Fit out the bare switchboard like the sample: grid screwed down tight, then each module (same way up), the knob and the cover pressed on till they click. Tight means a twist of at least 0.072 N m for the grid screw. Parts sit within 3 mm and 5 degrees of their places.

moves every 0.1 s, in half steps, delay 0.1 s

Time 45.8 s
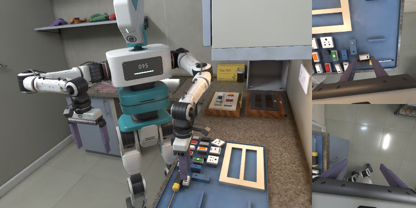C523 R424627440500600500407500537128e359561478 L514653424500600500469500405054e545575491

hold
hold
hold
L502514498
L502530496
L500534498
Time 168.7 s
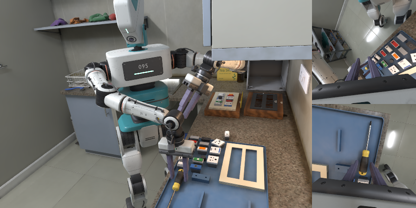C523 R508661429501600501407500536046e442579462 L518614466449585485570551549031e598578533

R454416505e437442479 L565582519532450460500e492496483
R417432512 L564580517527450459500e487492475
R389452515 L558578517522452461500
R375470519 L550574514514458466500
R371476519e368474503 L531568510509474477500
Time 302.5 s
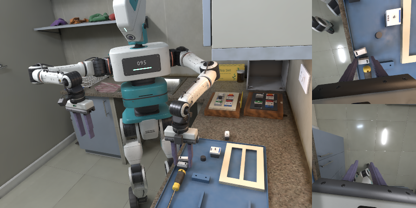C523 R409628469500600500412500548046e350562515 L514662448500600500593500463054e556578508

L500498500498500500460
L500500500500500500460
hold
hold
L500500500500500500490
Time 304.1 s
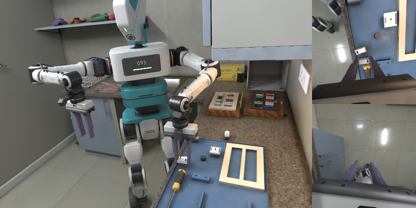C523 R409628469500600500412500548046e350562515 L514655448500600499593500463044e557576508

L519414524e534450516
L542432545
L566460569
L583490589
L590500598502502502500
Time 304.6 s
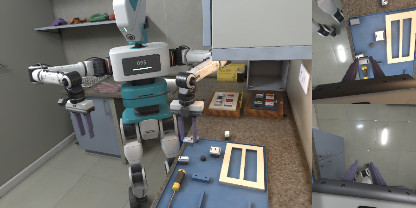C523 R409628469500600500412500548046e350562515 L525637460500600498593499462044e571564515

L590502600e593498590
L590502598e584498599
L590502598e575504606
L592502598504502500500
L592502598
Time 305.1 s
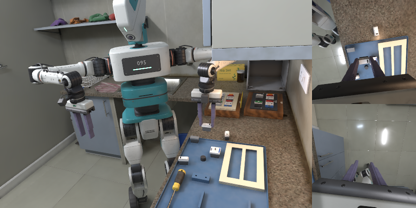C523 R409628469500600500412500548046e350562515 L550637487499600499592500462044e597564542

L590502598502502498500
L590502598
L592500598
L592500598
L592502598
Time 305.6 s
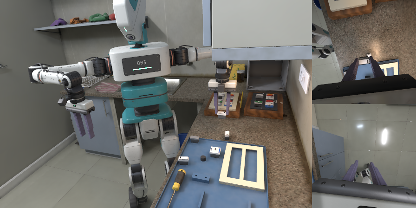C523 R409628469500600500412500548046e350562515 L575637514500600499592500460044e607570579

L592502598502502500500e475532628
L592500598e464538621
L592502598502502498500
L592502598
L594500600
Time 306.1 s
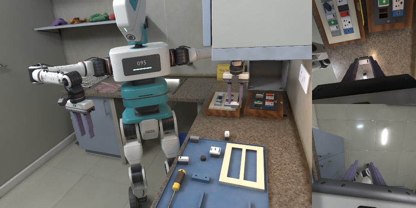C523 R409628469500600500412500548046e350562515 L600637542499600499591500459044e599579614

L592500598e455514564
L592502598
L592500598502502498500e465484544
L592500598
L594500598
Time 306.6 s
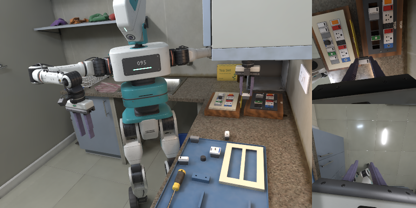C523 R409628469500600500412500548046e350562515 L624637569499600499591501458044e587580632

L594500598
L594500596
L592500596502502498500e507496493
L592500596e514500484
L587504590
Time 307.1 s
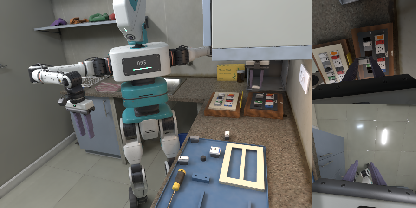C523 R409628469500600500412500548046e350562515 L649637596499600499590501457044e585577635

L564522565
L538542536
L520546514
L506538503
L502522500
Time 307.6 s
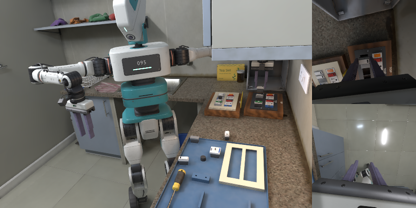C523 R409628469500600500412500548046e350562515 L661645609500600500590500457044e589578630

hold
hold
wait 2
L500514500
L500526500500502500500
L500528500
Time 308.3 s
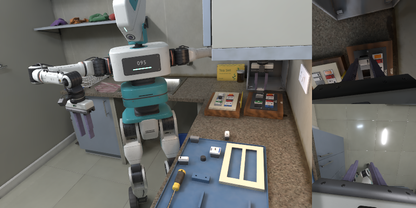C523 R409628469500600500412500548046e350562515 L661648609500600500590500457044e589579629

L500522500
L500512500
hold
hold
L500512502
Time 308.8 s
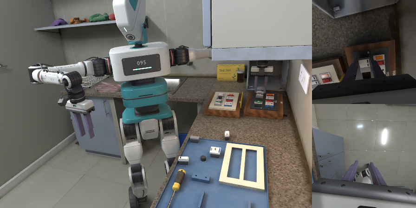C523 R409628469500600500412500548046e350562515 L661653609500600500590500456044e589581629

L500522502
L500528502
L500528502
L500534502
L500536502
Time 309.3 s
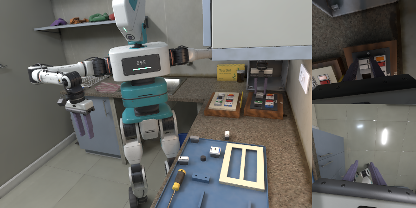C523 R409628469500600500412500548046e350562515 L661657609500600500590499457044e589582629

L500534502
L500532502
L500518502
L500506502
L500502502
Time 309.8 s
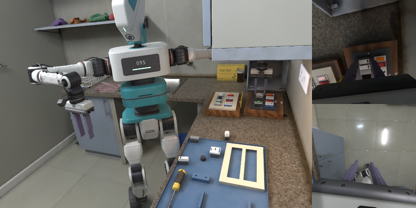C523 R409628469500600500412500548046e350562515 L661657609501600500590499457044e589582629

hold
hold
L500502500500500500510
L500502500500500500505
hold
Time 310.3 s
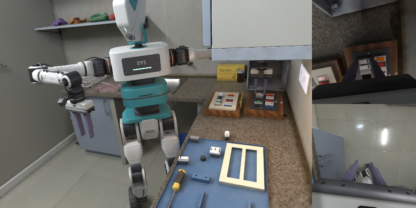C523 R409628469500600500412500548046e350562515 L661657609501600500590499456044e589582629

hold
hold
hold
L500496500
L500478500
L498458498
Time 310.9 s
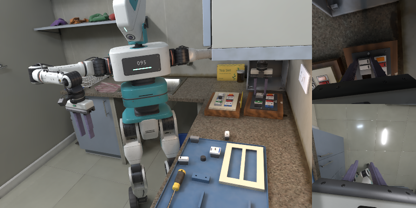C523 R409628469500600500412500548046e350562515 L661657609500600500590499457049e589582629

L491438491500504500500
L481430474500510502505
L455454443500522502500
L431484411500534500500e484506518
L420498399500538500500e486514514
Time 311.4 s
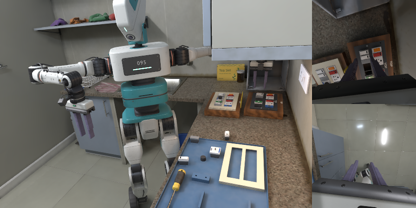C523 R409628469500600500412500548046e350562515 L656642602500600500586500448049e587577632

L415500395500540502500
L415502395498540502500
L415502393498540502500
L415502393498540502500e525502471
L415502393500540502500e532502462
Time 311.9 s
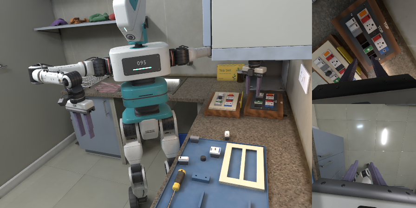C523 R409628469500600500412500548046e350562515 L634642574501600500561500420054e587578633

L415500395498540502500e537500451
L415500395498540502500
L417500395498540502500
L417502397500540502500
L417502395498540500500
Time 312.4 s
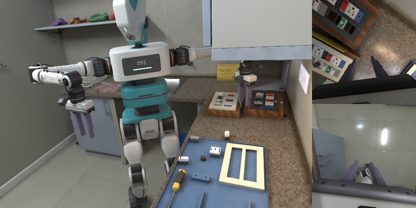C523 R409628469500600500412500548046e350562515 L611642544501600500526500403054e597577618

L417500395498540500500
L417498397498540502500
L419500397498540502500
L424504404500538500500
L432512415498532500500
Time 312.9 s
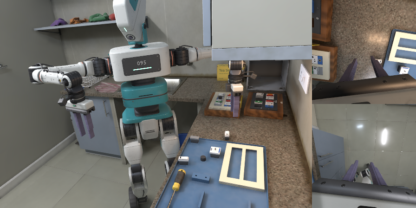C523 R409628469500600500412500548046e350562515 L586642512500600500483501401054e607572581

L455532445498520502500
Re500502500 L483550478498508500500e496500468
L497552494498502500500
L500540498
L500522500
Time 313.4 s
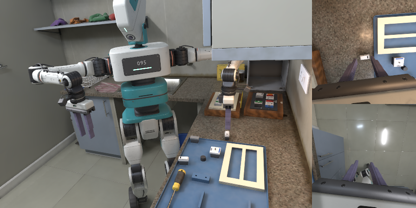C523 R409628469500600500412500548046e350562515 L577651502500600500470500404054e607572570

hold
hold
hold
hold
L500516498
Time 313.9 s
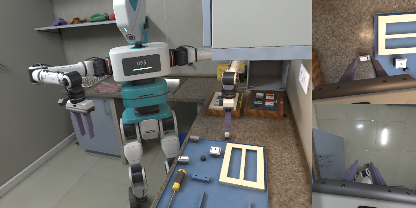C523 R409628469500600500412500548046e350562515 L577654502500600500471500404054e607572570

L500532496
L500536498
L500528498
L500518500
L500510500
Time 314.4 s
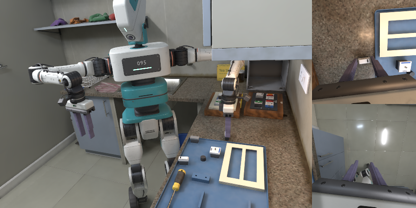C523 R409628469500600500412500548046e350562515 L577662502500600500471500404054e606574568

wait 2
L500500500500500500460
L500500500500500500460
L500500500500500500460
hold
L500500500500500500460
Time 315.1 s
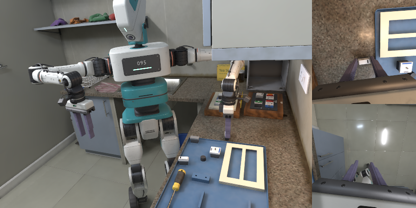C523 R409628469500600500412500548046e350562515 L577662502500600500471500404044e606574568

L500500500500500500490
L500500500500500500490
L500500500500500500490
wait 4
L500480500
L500456500
L500428500
L502410504
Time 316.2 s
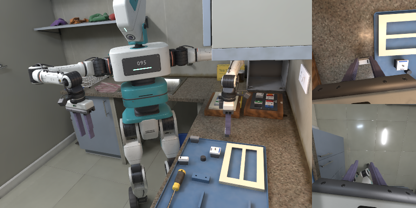C523 R409628469500600500412500548046e350562515 L577656502500600500471500404044e606573569

L514410516500492500500
L528424533502482500500
L553456560502470502500
L576486584500458502500
L586498597500452500500
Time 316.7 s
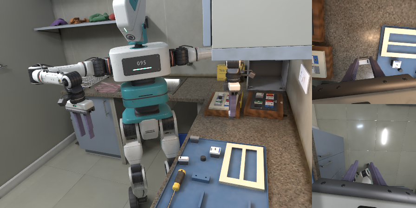C523 R409628469500600500412500548046e350562515 L589637514499600499493499400044e607572588

L586500599502452500500e478524607
L586500595502452500500e471526600
L586502595502452498500e468520586
L586502595502452498500e465514579
L586500597502452500500e465518564
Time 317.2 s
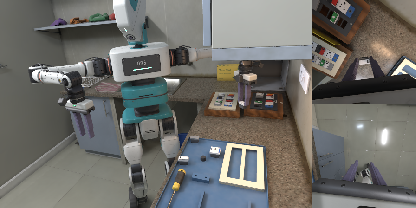C523 R409628469500600500412500548046e350562515 L613637542500600499539499408044e598578616

L586500595502452500500
L586502595502452498500
L586500597502450498500
L586500595502452498500e481502526
L585500593502454498500e488504516
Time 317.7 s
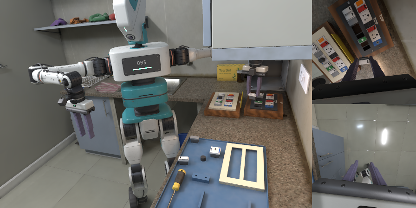C523 R409628469500600500412500548046e350562515 L636637569500600500577500436044e591580628

L579504587500456498500e493504509
L555524560500470498500
L530544531502484498500
L513546509
L504538500
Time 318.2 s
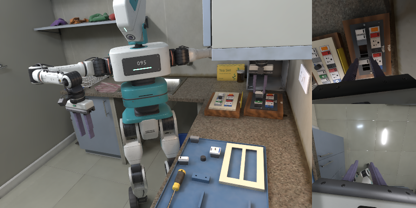C523 R409628469500600500412500548046e350562515 L649644583500600500590500457044e589581629

L500522498500500500500
hold
hold
hold
hold
L500512498
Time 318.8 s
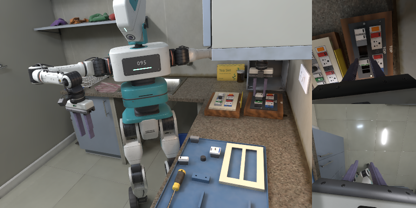C523 R409628469500600500412500548046e350562515 L649648583500600500590500457044e589581629

L500524498
L500526500
L500520500
L498512500
hold
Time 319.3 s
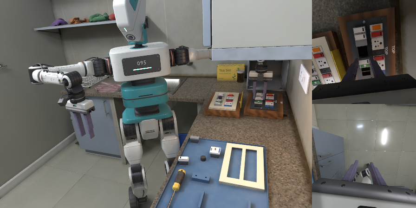C523 R409628469500600500412500548046e350562515 L649653583500600500590500457044e589582629

hold
L500512500
L500522500
L500528500
L500530500e502514496
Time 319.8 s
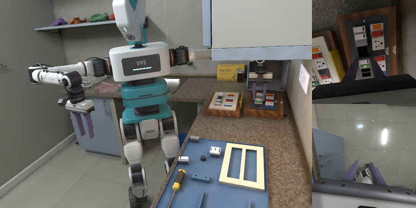C523 R409628469500600500412500548046e350562515 L649655583500600500590500457044e589582629

L500536500
L500542500
L500532500
L500530502
L500518502
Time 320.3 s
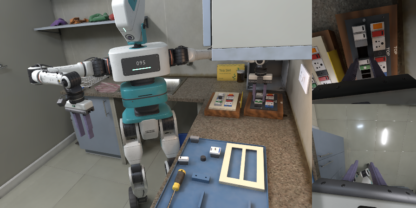C523 R409628469501600500412500548046e350562515 L649657583501600500590499457044e590584628

L500504500
L500502500
L500500500
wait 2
L500500500500500502510
L500500500500500502505
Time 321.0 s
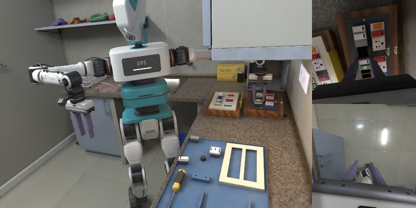C523 R409628469500600500412500548046e350562515 L649657583501600500590499457044e589584629

hold
hold
hold
hold
L500490500
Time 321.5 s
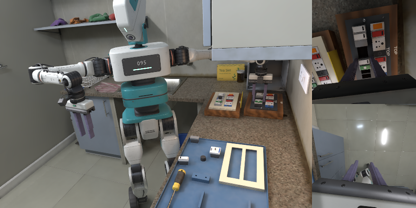C523 R409628469500600500412500548046e350562515 L649657583500600500590500457049e589583628

L500470500
L495448495
L488432487
L468440464500500500505e500498500
L441468428500498500500
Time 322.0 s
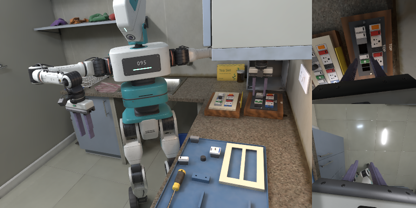C523 R409628469500600500412500548046e350562515 L645643579500600500590500457049e589581629

L423492406
L416500401500498502500
L416500399
L416502399e529500456
L416502399
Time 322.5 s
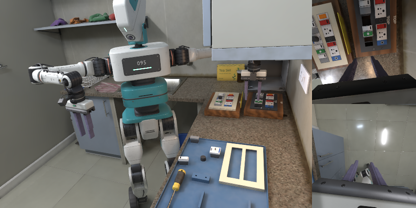C523 R409628469500600500412500548046e350562515 L625642554501600500591499458054e593580624

L416500399498498502500
L416500401
L416500399
L416500399500498502500
L416500401
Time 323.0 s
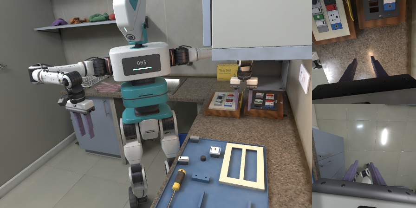C523 R409628469500600500412500548046e350562515 L602642526500600500591500459054e603576604

L418500401498498500500
L418500401
L418500399498498500500
L418500399e481476375
L416500401498498502500e469474377
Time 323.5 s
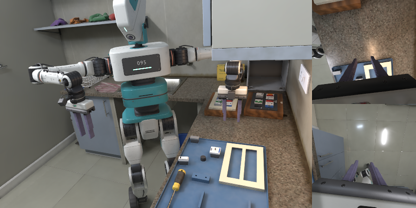C523 R409628469500600500412500548046e350562515 L577642495501600501592500461054e605568564

L418498399
L418502403
L423504406498500500500
L439516425
L465538458
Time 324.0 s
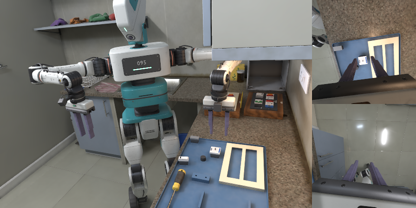C523 R409628469500600500412500548046e350562515 L557643471500600501593500462054e595565538

L488550483498500500500
L500546496e495514493
L502532500e500506500
hold
hold
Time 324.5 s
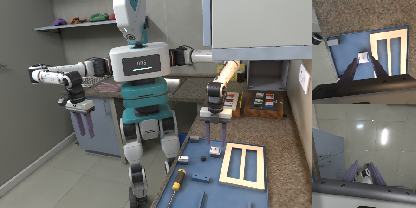C523 R409628469500600500412500548046e350562515 L554653467500600500593500462054e590569531

hold
hold
hold
L500516500
L498532500
L498534502
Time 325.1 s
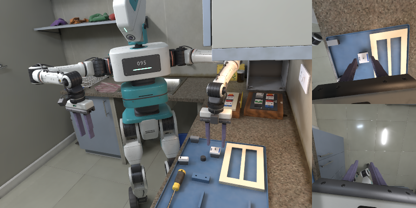C523 R409628469500600500412500548046e350562515 L554654467500600500593500462054e590570531

L500526500
L500518500
L500510500
L500504500
hold
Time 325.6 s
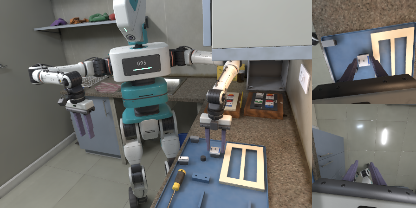C523 R409628469500600500412500548046e350562515 L554661468500600500593500462054e589573530

L500500500500500502460
L500500500500500502460
L500500500500500500460
L500500500500500500460
L500500500500500500490
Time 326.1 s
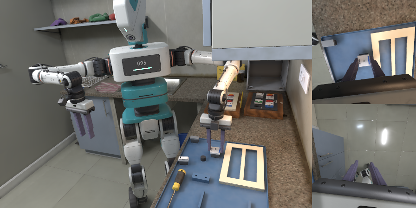C523 R409628469500600500412500548046e350562515 L554661468500600500593500462044e589573531

L500500500500500500490
L500500500500500500490
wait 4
L500480500
L500454500
L500426500
L502410504502498500500e505458509
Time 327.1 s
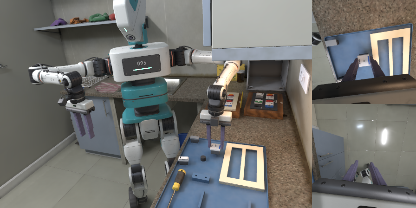C523 R409628469500600500412500548046e350562515 L554654468499600500593500462044e590571531

L516412520502486500500
L535430544500468500500
L559462572500448500500
L575488592502434500500
L582500601502426500500
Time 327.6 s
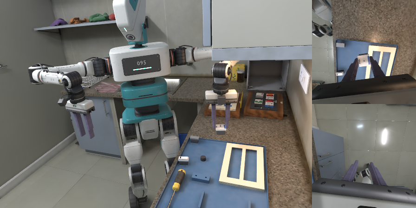C523 R409628469500600500412500548046e350562515 L564637480500600499600500492044e598563544

L583500603502426500500
L583502603502426500500
L584502601502426500500
L584500601502426500500
L582500601502426500500
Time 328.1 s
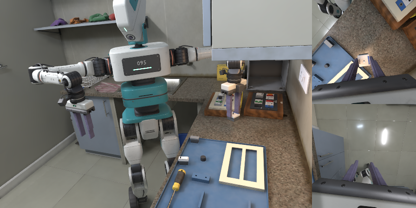C523 R409628469500600500412500548046e350562515 L587637509500600499580500560044e607570578

L584500601502426500500e481536615
L584500601502426500500e474540606
L582502601502426500500
L582500601502426500500
L584500601502426498500
